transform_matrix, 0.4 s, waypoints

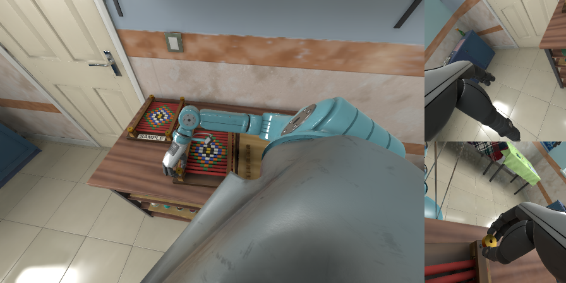R 368 -190 900, -1 0 -100, 8 100 0, 22, tips 15 26 124, 24 64 125, 6 62 126. L 367 336 1105, 0 0 -100, -100 0 0, 96, tips 15 12 123, 21 -106 124, 4 -106 125. Base. Head -52 51. Camera 96 -59 1416, 39 -49 -78, -78 -62 0
right matrix: -0.996 0.084 -0.006 0.368 0.084 0.996 0.000 -0.190 0.006 -0.001 -1.000 0.900; gripper: 0.022; thumb: 0.015 0.026 0.124; index: 0.024 0.064 0.125; middle: 0.006 0.062 0.126
left matrix: 0.000 -1.000 0.000 0.367 -1.000 0.000 0.000 0.336 0.000 0.000 -1.000 1.105; gripper: 0.096; thumb: 0.015 0.012 0.123; index: 0.021 -0.106 0.124; middle: 0.004 -0.106 0.125
base: 0.000 0.000 0.000
head: -0.900 0.895

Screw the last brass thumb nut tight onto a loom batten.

right matrix: -0.996 0.083 0.006 0.368 0.083 0.997 -0.002 -0.190 -0.006 -0.001 -1.000 0.889; gripper: 0.007; thumb: 0.015 0.033 0.123; index: 0.023 0.060 0.124; middle: 0.006 0.058 0.124
head: -0.898 0.895
